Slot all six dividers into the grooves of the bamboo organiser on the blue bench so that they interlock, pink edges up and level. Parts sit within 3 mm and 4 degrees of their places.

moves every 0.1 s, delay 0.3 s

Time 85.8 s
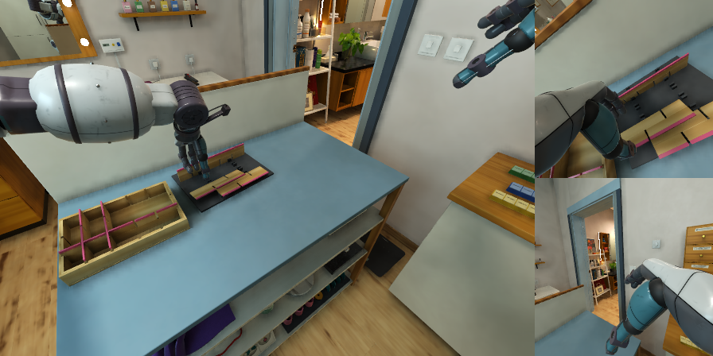C539 R586518354470569565557458571119t521486652i530630654m506630655e652579258 L446612396514598484564479426066t521485653i530399655m505399654e370528311

L500504499
L501508498
L502512498501500501500
L502516497
L502518497502500501500e502504502
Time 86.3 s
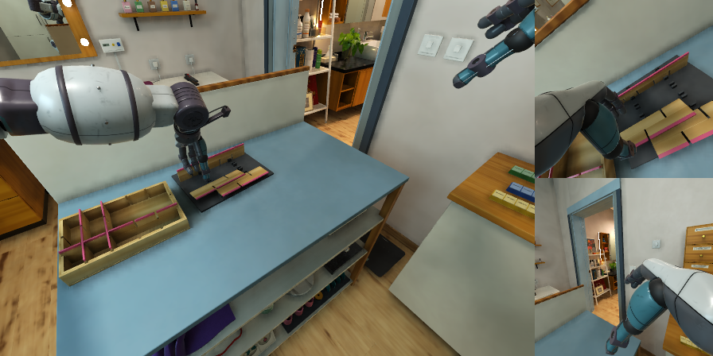C539 R586518354470569565557458571119t521486652i530630654m506630655e652579258 L446614396514598484564479426066t521485653i530399655m505399654e370529311

L502516497502500501500
L502513498
L501510498
L501506499
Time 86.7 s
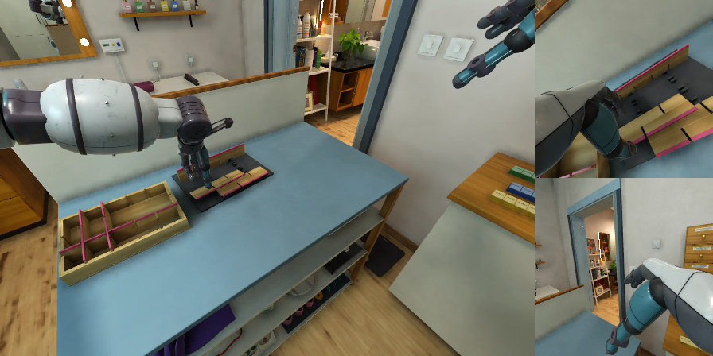C539 R586519354470569565557458571119t521486652i530630654m506630655e652579258 L447621395512598486564482426066t521485653i530399655m505399654e370531312

hold
hold
hold
L500501500
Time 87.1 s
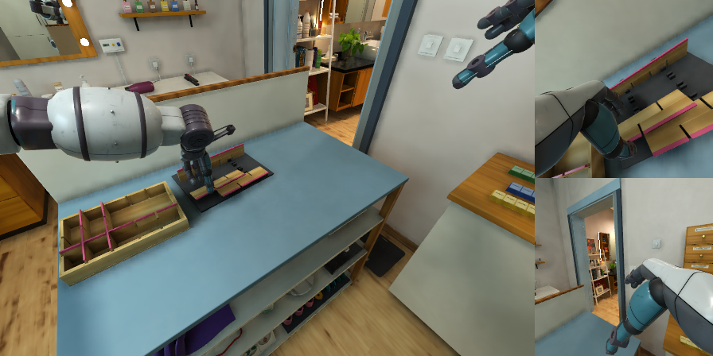C539 R586519354470569565557458571119t521486652i530630654m506630655e652579258 L448625394512598487564482426066t521485653i530399655m505399654e371533312

L500503500
L500504499
L500504499
L500504500
L500504500
L501503499
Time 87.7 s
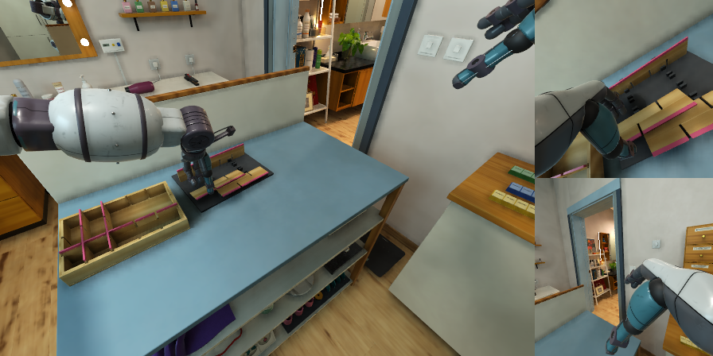C539 R586519354470569565557458571119t521486652i530630654m506630655e652579258 L448625394512598487565482426066t521485653i530399655m505399654e371534312

L501503499
L500503500501500501500
L500504500
L501503500500500500500
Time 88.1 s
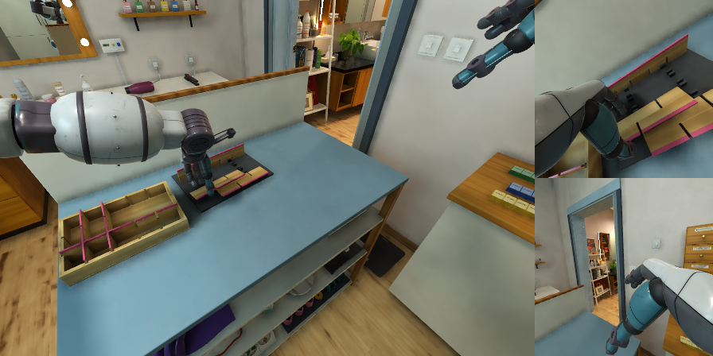C539 R586519354470569565557458571119t521486652i530630654m506630655e652579258 L448627394512598487565482426066t521485653i530399655m505399654e371534313

hold
hold
hold
Lt500495500i500503500m500503500
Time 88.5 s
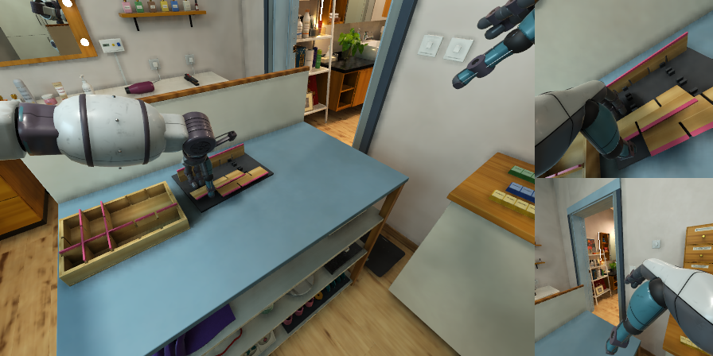C539 R586519354470569565557458571119t521486652i530630654m506630655e652579258 L448629394511599487565483426066t521485653i530399655m505399654e371535313

Lt500493500i500505500m500505500
hold
Lt500495500i500505500m500505500
Lt500496500i500506500m500505500
Lt500496500i500506500m500505500
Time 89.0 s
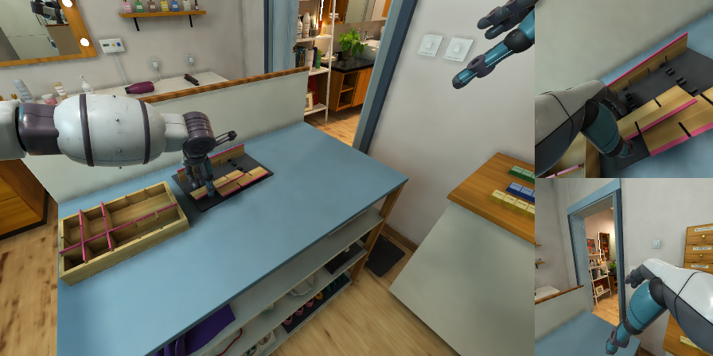C539 R586519354470569565557458571119t521486652i530630654m506630655e652579258 L448629394511599487565483426057t521480654i530403655m505402654e371535313

Lt500501500i500501500m500505500
Lt500497499i500502499m501500500
Lt501492499i500505499m500500499
Lt501488498i500507499m500501499
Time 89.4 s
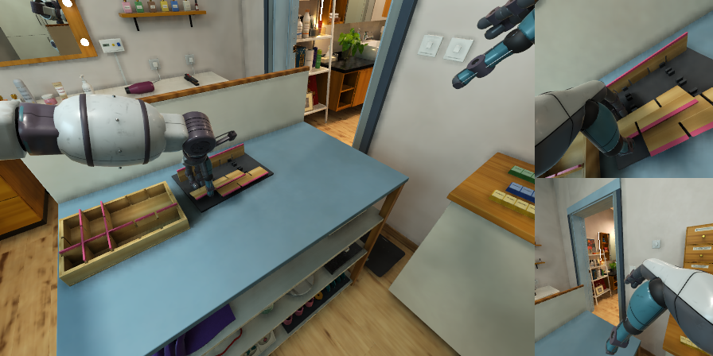C539 R586519354470569565557458571119t521486652i530630654m506630655e652579258 L448629394511599487565483426050t521478654i530408655m505407655e371535313

Lt501492499
Lt501491499i500506499m500504500
hold
Lt501492499i499506499m500503500
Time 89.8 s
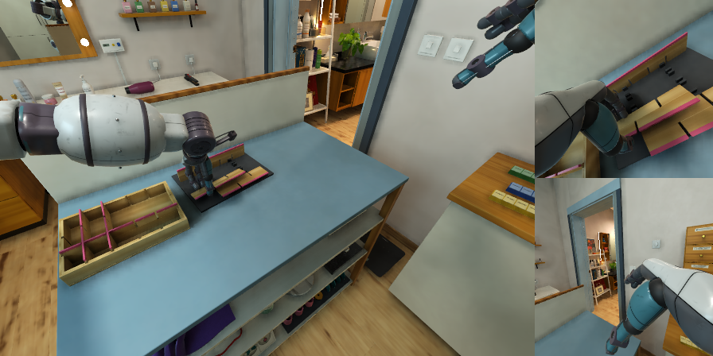C539 R586519354470569565557458571119t521486652i530630654m506630655e652579258 L448628394511599487565483426042t521473653i530412654m506408654e371535313

Lt501491499i499507499m500503500
hold
Lt501490498i500507499
hold
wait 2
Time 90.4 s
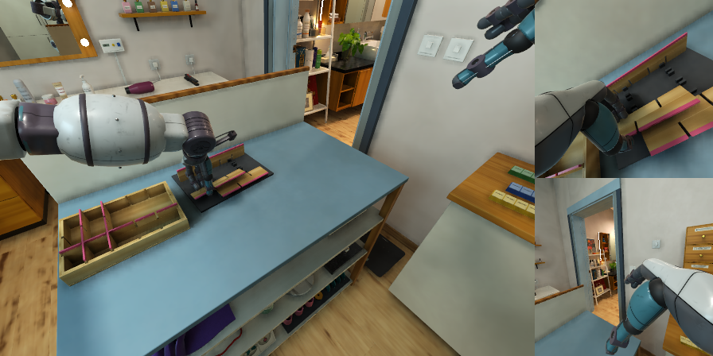C539 R586519354470569565557458571119t521486652i530630654m506630655e652579258 L448628394511599487565483426039t521473653i530413655m506412654e371535313

L499499500
L499497500
L500494500
L500491500t502490499i499509498m500501500e501492500
L500489500t501493499i500504499m500503499
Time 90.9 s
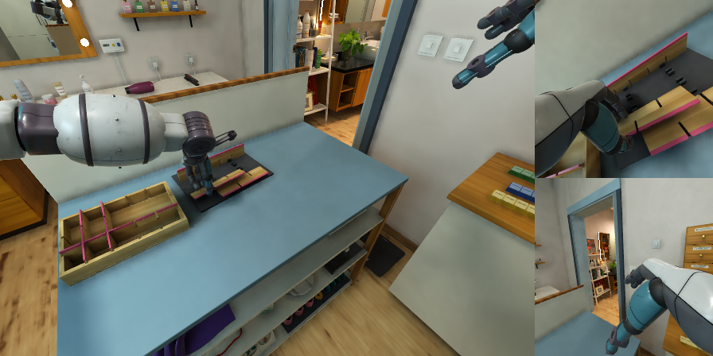C539 R586519354470569565557458571119t521486652i530630654m506630655e652579258 L448628394511599487565483426039t521472653i530412655m506413654e371535313

L500488500i500503500m500503500
L500491500t500497500i500502500m500503500
L500495501t499507502i500495501m500498501
L500499500t499504502i500498501m500501501
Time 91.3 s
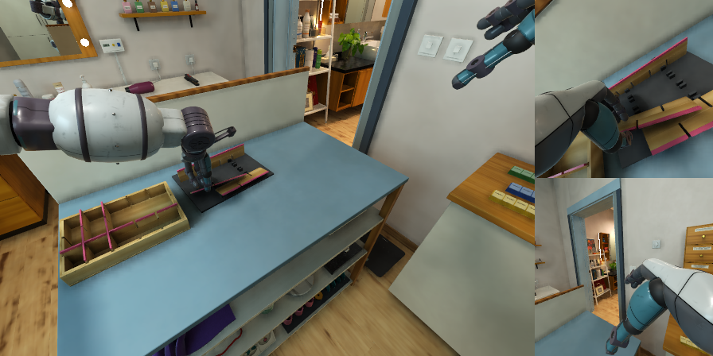C539 R586519354470569565557458571119t521486652i530630654m506630655e652579258 L448625394511599487565483426024t522462651i530421653m506414654e371533313

L500500500t500500501i500501501m500504500
Li500503500m500505500
Lt500496500i500504500m500505500
Lt500497500i500504500m500504500
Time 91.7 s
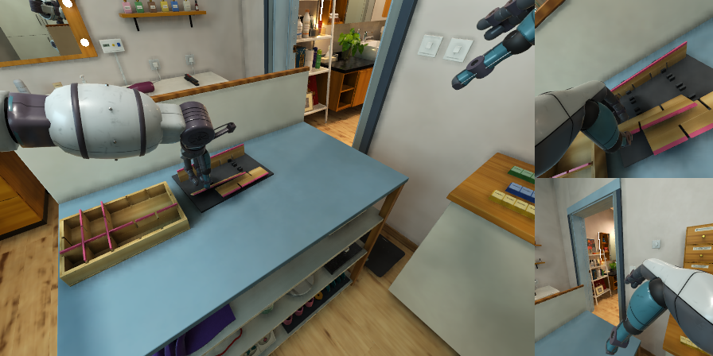C539 R586519354470569565557458571119t521486652i530630654m506630655e652579257 L448622394511599487565483426028t521465653i530418654m506416654e371532312

Lt500497500m500504500
Lt500497500i500504500m500505500
Lt500497500i500504500m500504500
Lt500497500i500504500m500505500
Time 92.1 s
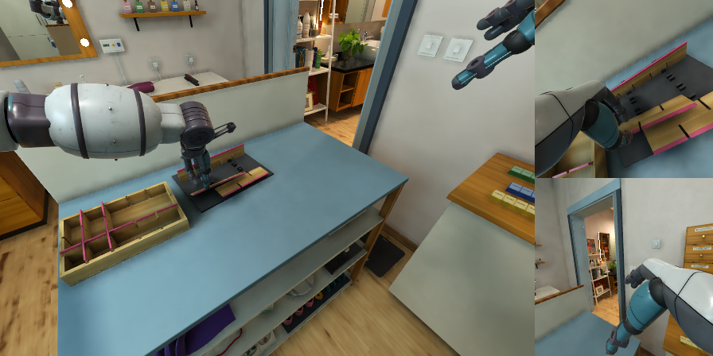C539 R586519354470569565557458571119t521486652i530630654m506630655e652579257 L448622394511599487565483426018t521461653i530423654m506422654e371532312

Lt500497500i500504500m500505500
Lt500497500i500504500m500505500
Lt500497500i500504500m500505500
Lt499497500i500505500m500505500
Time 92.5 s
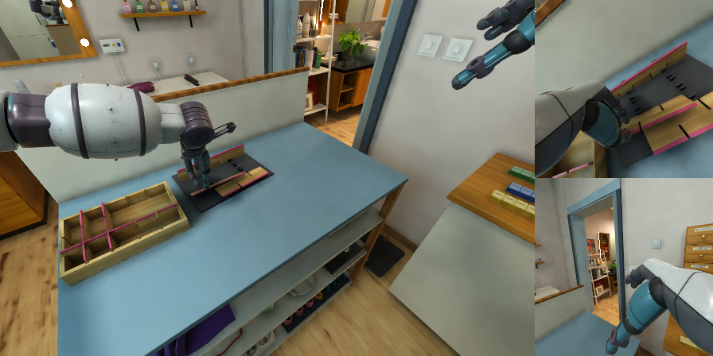C539 R586519354470569565557458571119t521486652i530630654m506630655e652579257 L448622394511599487565483426009t522457653i530428654m506428654e371532312

Lt499497500i500504500
Lt500496500
Lt500496500
Lt500499500
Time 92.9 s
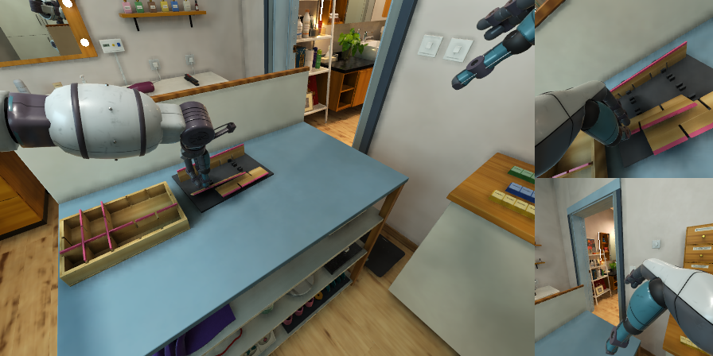C539 R586519354470569565557458571119t521486652i530630654m506630655e652579257 L448622394511599487565483426000t522454653i530433655m506434654e371532312

Lt500496499i500504499m500501500
Lt501493498i500507498m500503499
Lt501490496i500508497m500503498
Lt501498499i500502499m500500499
Lm500499500
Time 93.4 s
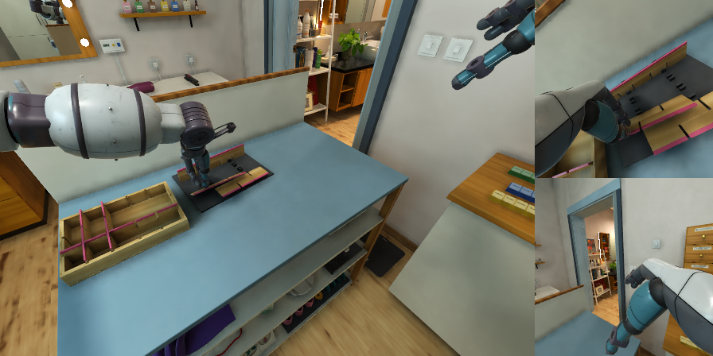C539 R586519354470569565557458571119t521486652i530630654m506630655e652579257 L448622394511599487565483426000t521451653i530435655m506436654e371532312

Lm500499501
Lt500498500
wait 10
L501499499502500501500t501499499i500502499m500499500
L502498499503500503500t501504500i500496500m500493500
L503497498505501504500t501510500i500490500m500487500
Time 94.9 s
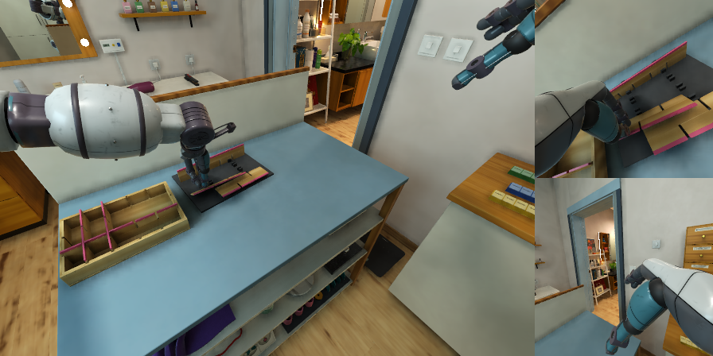C539 R586519354470569565557458571119t521486652i530630654m506630655e652579257 L448622394511599487565483426000t521450653i530436655m506437654e371532312

L503497497505501505500t500512501i500483502m500486501
L503497497506501505500t500509500i500489500
L504497497507501506500m500496500
L504497497507501506500
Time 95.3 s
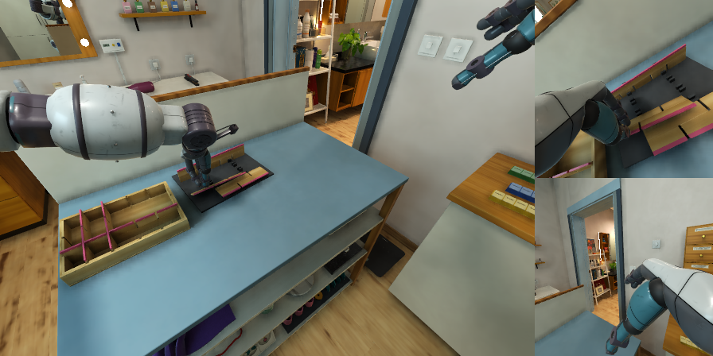C539 R586519354470569565557458571119t521486652i530630654m506630655e652579257 L449621394508599492565489425003t522454653i530432654m506430654e371531313

L504497497508501506500
L504497497508501507500
L504497497508501507500e509495506
L504497497509501507500
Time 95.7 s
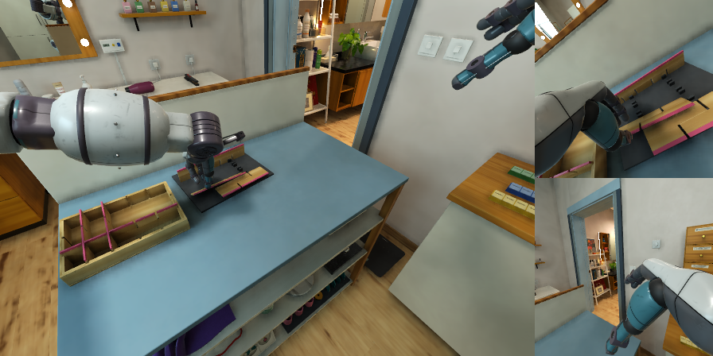C539 R586519354470569565557458571119t521486652i530630654m506630655e652579257 L450620393500600501564501423021t521463653i530421654m506421654e373531314

L504498497509501507500
L503499497507501507500
L503499497507501506500
L503499497507501505500
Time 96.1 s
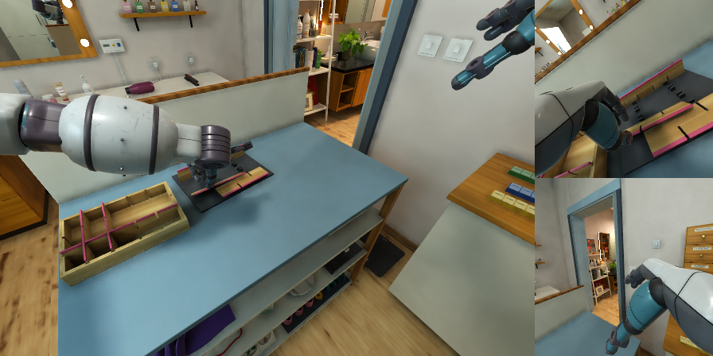C539 R586519354470569565557458571119t521486652i530630654m506630655e652579257 L451619392490598515562518423022t522463653i530421654m506421654e376530316

L503499497506501505500
L503499498505501505500
L503499498505501504500
L503499498505500503500
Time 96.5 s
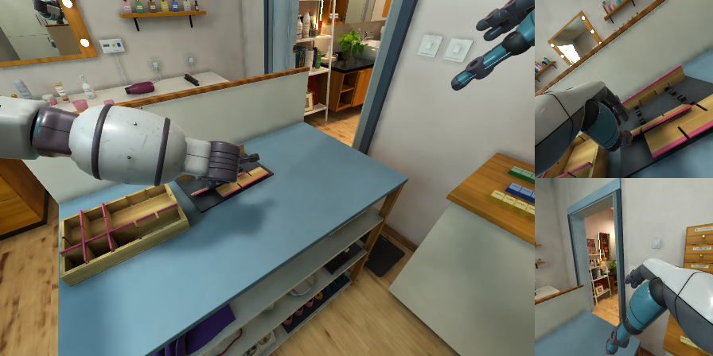C539 R586519354470569565557458571119t521486652i530630654m506630655e652579257 L452618391481595526558532425022t522463653i530421654m506421654e379530318

L502500498505500504500e507498505
L502500498504501504500
L503499498504501503500
L502499498504500502500
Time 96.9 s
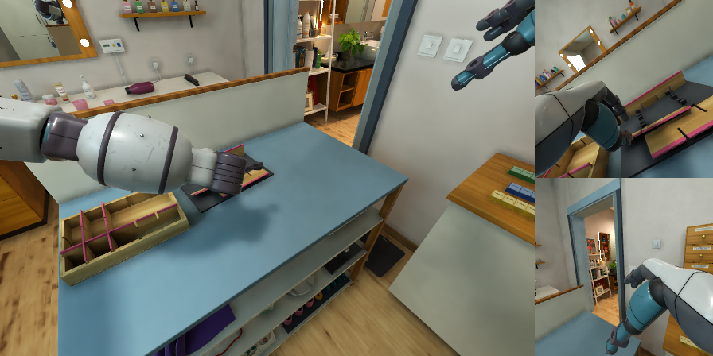C539 R586519354470569565557458571119t521486652i530630654m506630655e652579257 L453617391476591533555541428022t522463653i530421654m506421654e381531320

L501500498503500503500
L502500499503500503500
L503500499503501502500
L502500499503500502500
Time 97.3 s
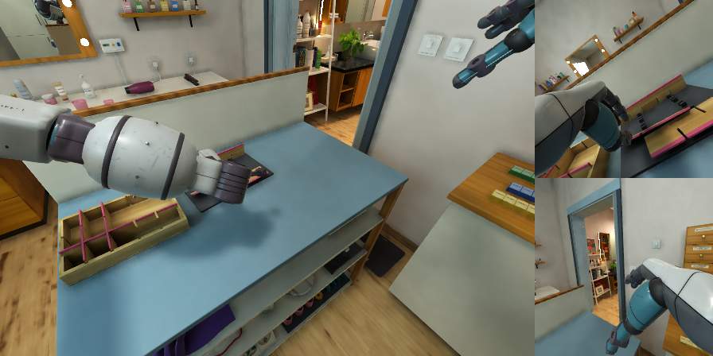C539 R586519354470569565557458571119t521486652i530630654m506630655e652579258 L454616390472588539553548430022t522463653i530421654m506421654e384530321

L501500498503500502500
L502500498502500502500
L502500498502500502500
hold
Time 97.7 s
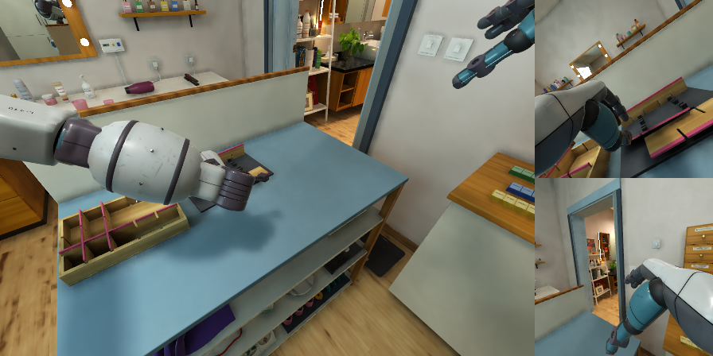C539 R586519354470569565557458571119t521486652i530630654m506630655e652579258 L454616389469585543551553432022t522463653i530421654m506421654e386531323

hold
hold
hold
hold
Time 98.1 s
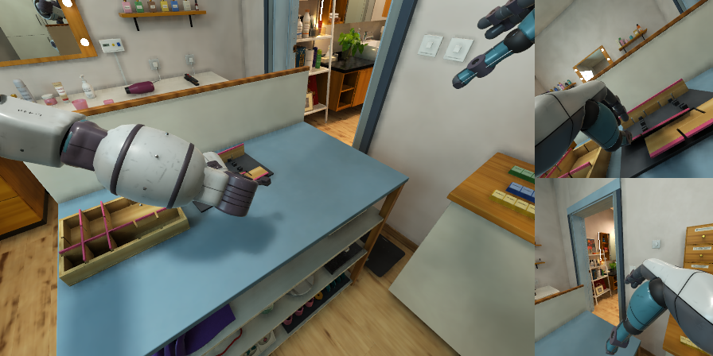C539 R586519354470569565557458571119t521486652i530630654m506630655e652579258 L455616389467583546549556433022t522463653i530421654m506421654e388531324

hold
hold
L500501501
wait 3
L500501500
L500503501
L499506502
L497509504e502502501
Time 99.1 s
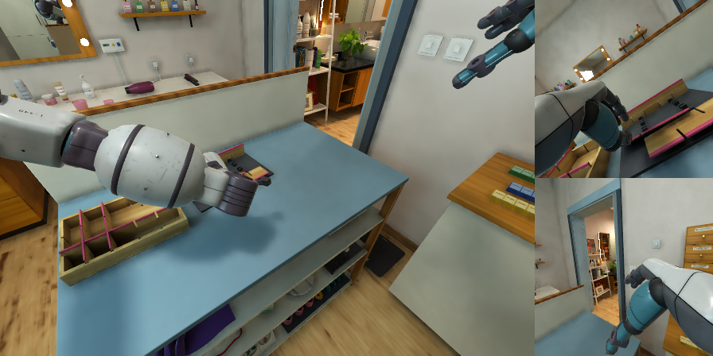C539 R586519354470569565557458571119t521486652i530630654m506630655e652579258 L455616389467583546549556433022t522463653i530421654m506421654e388531324

L496511505e502502501
L497512505500501500500
L496514505
L495514506499500500500
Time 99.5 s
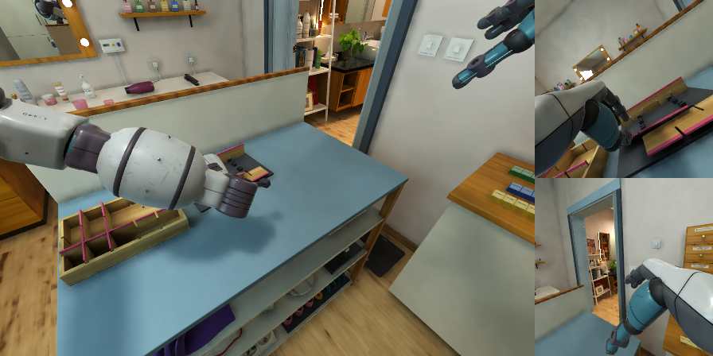C539 R586519354470569565557458571119t521486652i530630654m506630655e652579258 L454619390467583546549556433022t522463653i530421654m506421654e388533324

L496512505
L497509504
L498506503
L499504501e502499501
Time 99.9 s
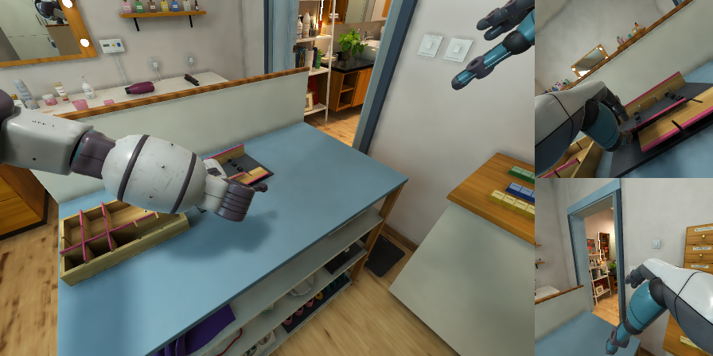C539 R586519354470569565557458571119t521486652i530630654m506630655e652579257 L453625392467583545549556433022t522463653i530421654m506421654e389536324

L499502500
hold
L500500500
hold
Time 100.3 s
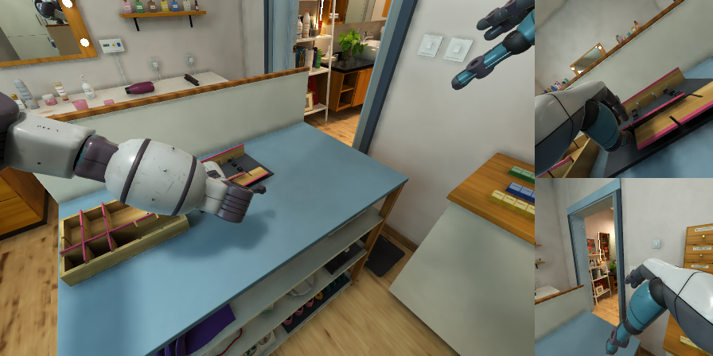C539 R586519354470569565557458571119t521486652i530630654m506630655e652579257 L452628394467583545549556433022t522463653i530421654m506421654e389537325

Lt500499500i500501500m500501500
Lt500496500i500504500m500505500
hold
Lt500496500i500504500m500505500
Lt500497500i500504500m500505500
Lt500497500i500504500m500505500
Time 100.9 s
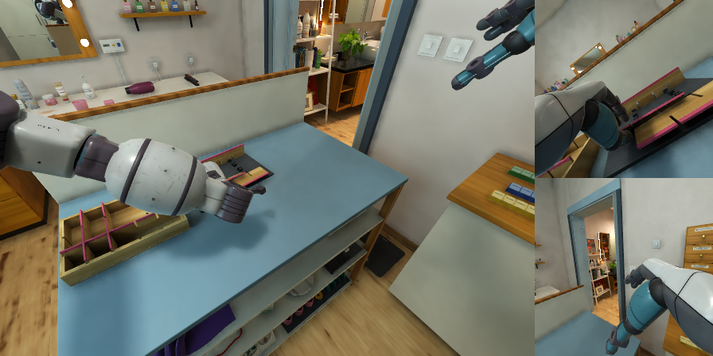C539 R586519354470569565557458571119t521486652i530630654m506630655e652579257 L452628394468583545549556433017t522461653i530423654m506424654e389537325

Lt500497500i500505500m500505500
Lt500496500i500505500m500505500
Li500505500m500505500
Lt499501500i500505500m500501500
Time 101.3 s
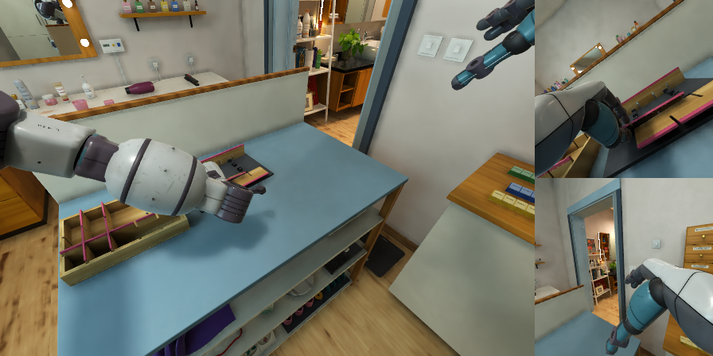C539 R586519354470569565557458571119t521486652i530630654m506630655e652579257 L452628394468583545549556433008t522457653i530428654m506430654e389537325

Lt500496499i500502499m500502499
Lt501488497i499505498m501503498
Lt502481494i499508496m501505497
Lt502482494i499510496m501506497
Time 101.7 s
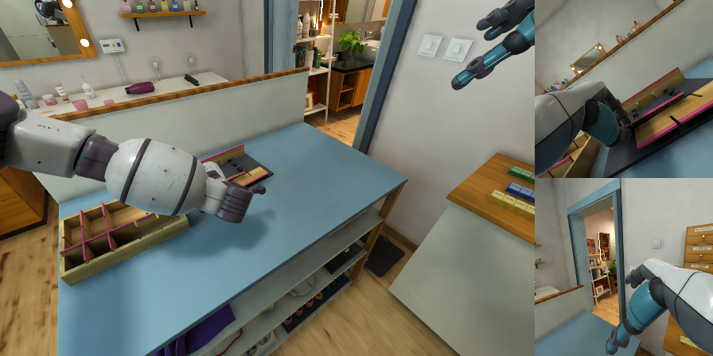C539 R586519354470569565557458571119t521486652i530630654m506630655e652579257 L452628394468583545549556433003t522457653i530433655m505433655e389537325

Lt502482494i500511496m500508497
hold
hold
Li499511495
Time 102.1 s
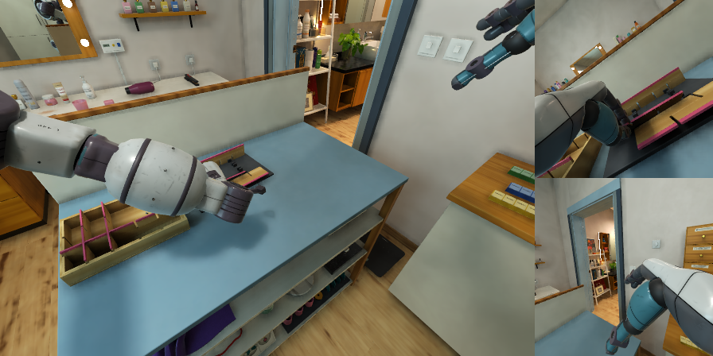C539 R586519354470569565557458571119t521486652i530630654m506630655e652579257 L452628394467583545549556433000t522453653i530433654m506433655e389537325

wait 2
L501498499
L502496497
L503493496500500500500
L503491496
L503489496
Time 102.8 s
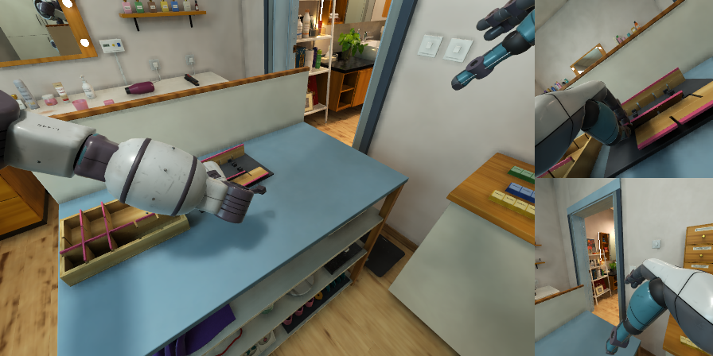C539 R586519354470569565557458571119t521486652i530630654m506630655e652579257 L452628393467583545549556433000t522453653i529434654m505433655e389537325

L503488495
L503488497e501491500
L501488499
L501483500
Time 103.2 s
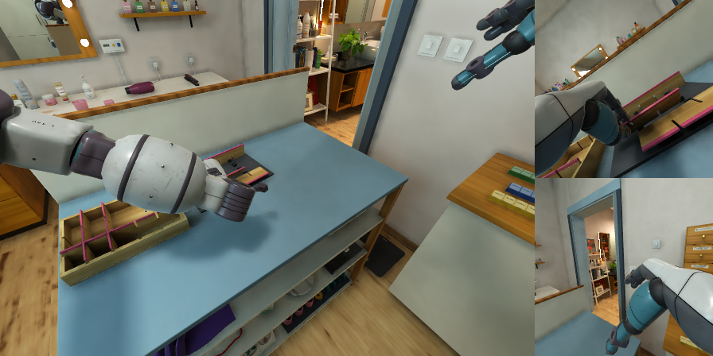C539 R586519354470569565557458571119t521486652i530630654m506630655e652579257 L453624391467583545548556433000t522452653i529433654m506434655e388535324

L500475500499501500500
L498464499498507499500e480475485
L494456498496513498500e464468473
L484458495494519497500e446470456
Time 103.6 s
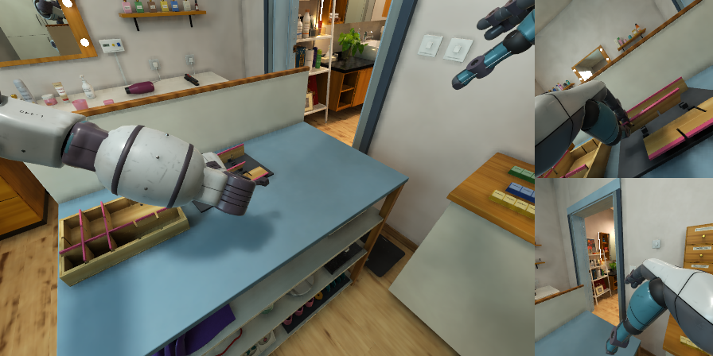C539 R586519354470569565557458571119t521486652i530630654m506630655e652579257 L454616391467583545548556432000t522452653i529433654m506434655e388532323

L475466492492524497500t501484494m501508496e434479441
L469476490492525497500
L466487489491525497500
L465495489491526498500e441515426
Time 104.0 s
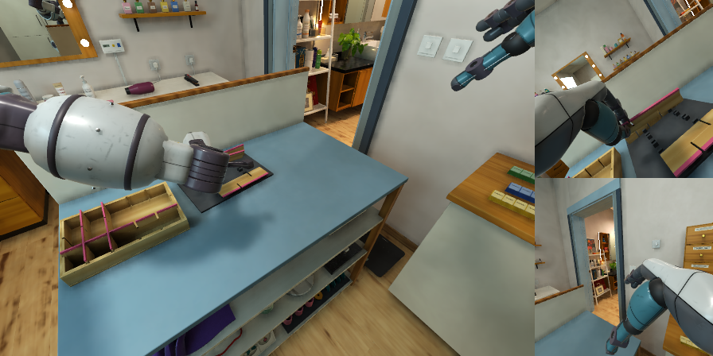C539 R586519354469569565557458571119t521486652i530630654m506630655e652579257 L450600390479587545533549419000t522452653i529433654m506434655e373520312

L465499489491527499500e452517429
L466500489491526499500e462519436
L470501490492523500500e473517449
L474500492493520500500e482514462
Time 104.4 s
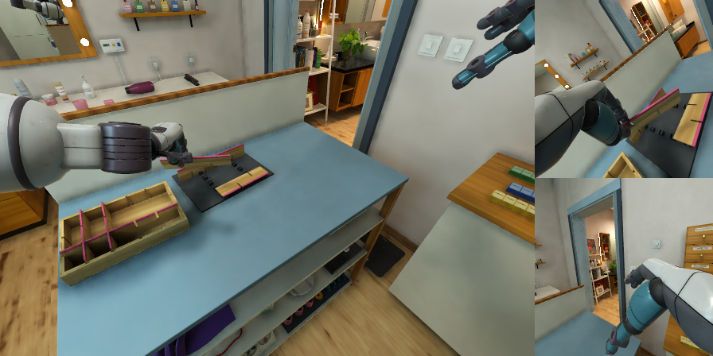C539 R586519354469569565557458571119t521486652i530630654m506630655e652579257 L437594385497592538500538407000t522452653i529433654m506434655e346521283

L478502493493519500500e487518472
L478500494494518501500e490518477
L477501493494517502500e493514483
L477501492494517502500e494513486
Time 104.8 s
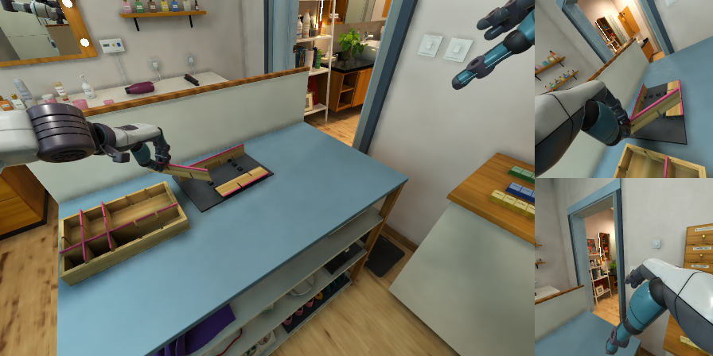C539 R586519354469569565557458571119t521486652i530630654m506630655e652579258 L424594380506596527469528409000t522452653i529433654m506434655e334527261

L476500492495518502500e495511489
L472501491495520503500e496509492
L469501490494521504500e497507495
L469505489494520504500
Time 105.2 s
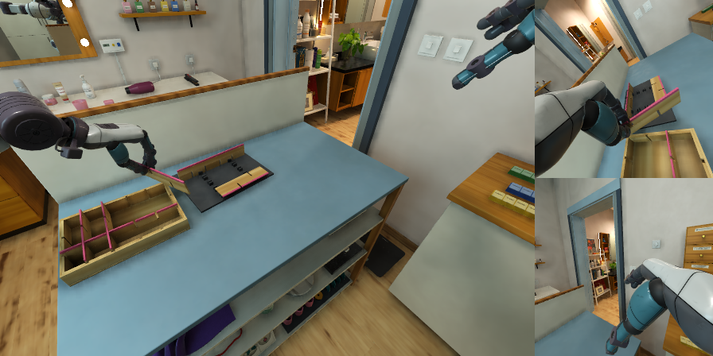C539 R586519354470569565557458571119t521486652i530630654m506630655e652579257 L414594377508598519446520418000t522452653i529433654m506434655e331534253

L471510490495518503500
L477513493497513502500
L486516495498506502500
L493515497
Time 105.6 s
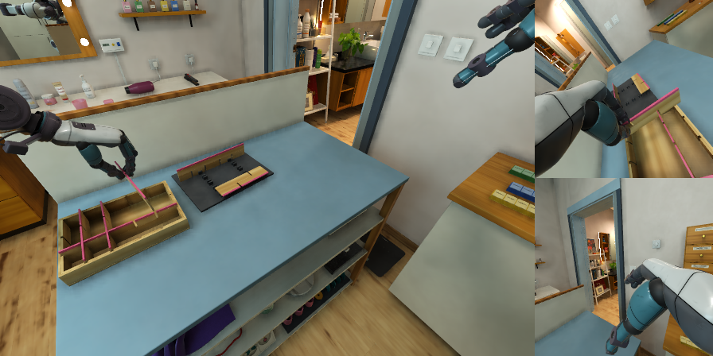C539 R586518354470569565557458571119t521486652i530630654m506630655e652579258 L401595372506599510423511437000t522452653i529433654m506434655e330537250

L497511499
L499508500499500500500
L500506500
L500503500
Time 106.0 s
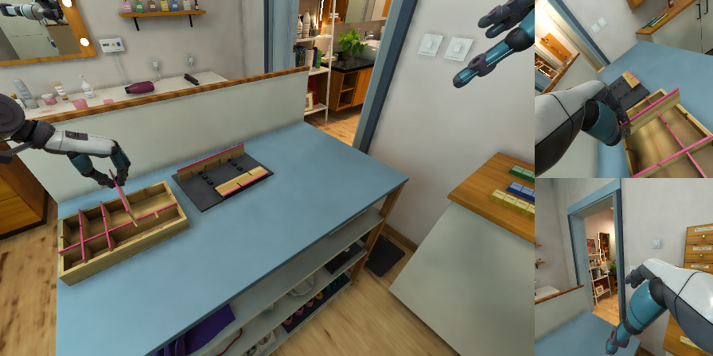C539 R586518354470569565557458571119t521486652i530630654m506630655e652579258 L396601370505600508418508443000t522452653i529433654m506434655e330538249

hold
L500500500
L500501500
hold
